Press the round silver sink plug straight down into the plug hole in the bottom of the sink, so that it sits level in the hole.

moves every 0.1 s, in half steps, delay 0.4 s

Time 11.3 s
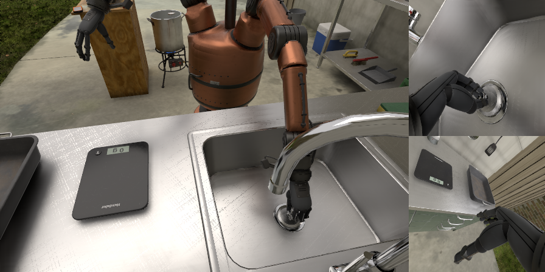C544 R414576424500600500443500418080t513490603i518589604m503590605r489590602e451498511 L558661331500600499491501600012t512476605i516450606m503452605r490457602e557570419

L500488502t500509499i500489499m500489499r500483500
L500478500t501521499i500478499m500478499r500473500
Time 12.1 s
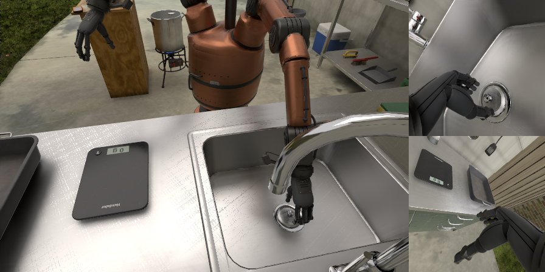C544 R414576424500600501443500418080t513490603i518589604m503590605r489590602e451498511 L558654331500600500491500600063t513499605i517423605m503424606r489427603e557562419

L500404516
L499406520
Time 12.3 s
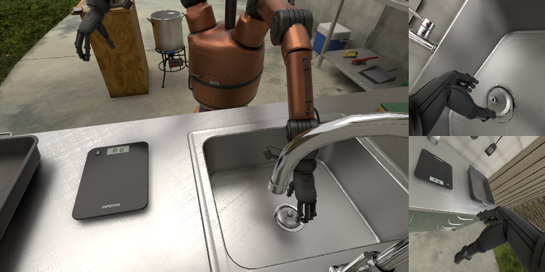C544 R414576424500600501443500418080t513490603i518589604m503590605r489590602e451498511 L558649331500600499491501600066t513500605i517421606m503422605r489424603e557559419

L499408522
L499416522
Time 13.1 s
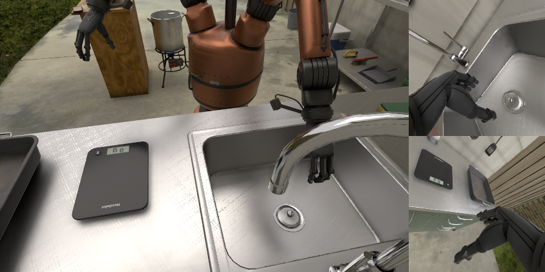C544 R414576424500600501443500418080t513490603i518589604m503590605r489590602e451498511 L558610338500600499491501600067t513501605i517421606m503421605r489421602e558523429

L500500500
hold
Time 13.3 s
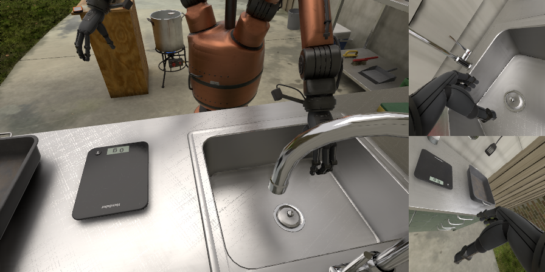C544 R414576424500600501443500418080t513490603i518589604m503590605r489590602e451498511 L558606339500600500491500600067t513501605i517421606m503421605r489421602e558520431

hold
hold
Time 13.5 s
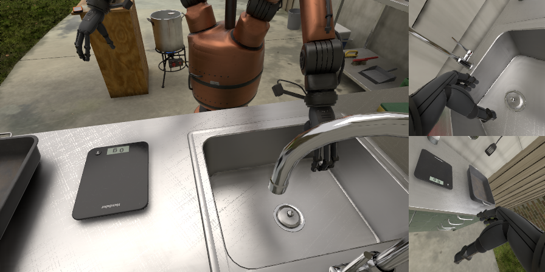C544 R414576424500600501443500418080t513490603i518589604m503590605r489590602e451498511 L558605339500600500491500600067t513501605i517421606m503421605r489421602e558519431

hold
hold
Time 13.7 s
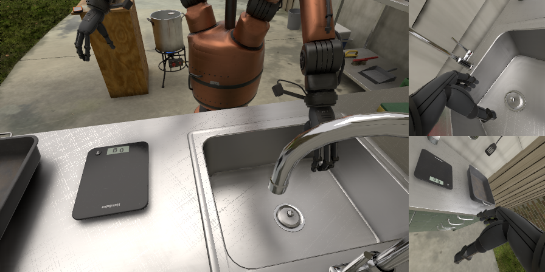C544 R414576424500600501443500418080t513490603i518589604m503590605r489590602e451498511 L558605339500600500491500600067t513501605i517421606m503421605r489421602e558520431

hold
hold
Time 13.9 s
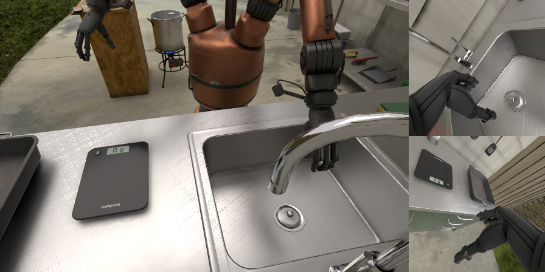C544 R414576424500600501443500418080t513490603i518589604m503590605r489590602e451498511 L558605339500600500491500600067t513501605i517421606m503421605r489421602e558520431

hold
hold
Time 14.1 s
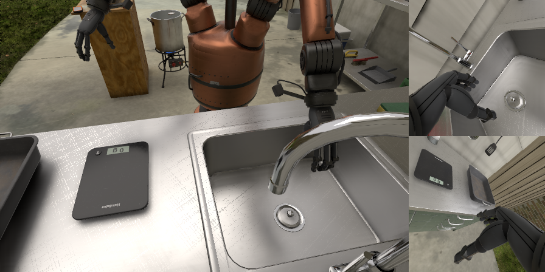C544 R414576424500600501443500418080t513490603i518589604m503590605r489590602e451498511 L558605339500600500491500600067t513501605i517421606m503421605r489421602e558520431

hold
hold
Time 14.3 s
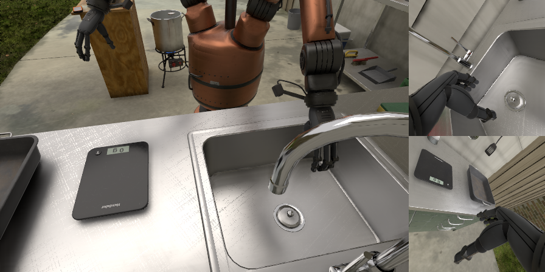C544 R414576424500600501443500418080t513490603i518589604m503590605r489590602e451498511 L558605339500600500491500600067t513501605i517421606m503421605r489421602e558520431

done
